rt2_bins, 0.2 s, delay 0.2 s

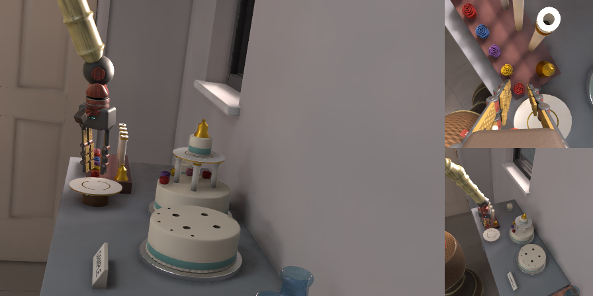R 471 -31 71, 11 9 -99, 62 -78 0, 35. Base. Camera -105 -1398 509, 58 78 -22, 81 -56 15

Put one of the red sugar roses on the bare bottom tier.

0 128 129 127 128 128 128 187 128 128 128
